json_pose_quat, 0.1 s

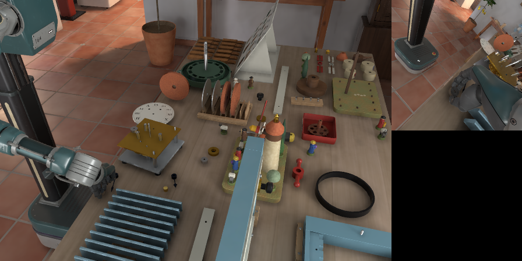R 465 -375 818, 0 -1 -100, -29 96 -1, 18, tips 15 30 124, 23 64 125, 7 63 125, -9 40 59, -21 40 53. Base. Camera 952 -994 1622, -21 76 -62, 97 25 -2
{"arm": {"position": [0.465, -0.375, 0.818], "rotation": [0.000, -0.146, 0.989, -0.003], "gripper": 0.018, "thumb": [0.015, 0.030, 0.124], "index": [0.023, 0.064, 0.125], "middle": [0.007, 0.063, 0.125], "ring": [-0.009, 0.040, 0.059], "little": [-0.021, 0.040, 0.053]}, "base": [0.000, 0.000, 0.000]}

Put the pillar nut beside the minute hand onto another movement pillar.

{"arm": {"position": [0.468, -0.373, 0.839], "rotation": [0.001, -0.142, 0.990, -0.003], "gripper": 0.003, "thumb": [0.016, 0.039, 0.122], "index": [0.023, 0.059, 0.124], "middle": [0.006, 0.060, 0.124], "ring": [-0.009, 0.041, 0.057], "little": [-0.021, 0.041, 0.051]}}
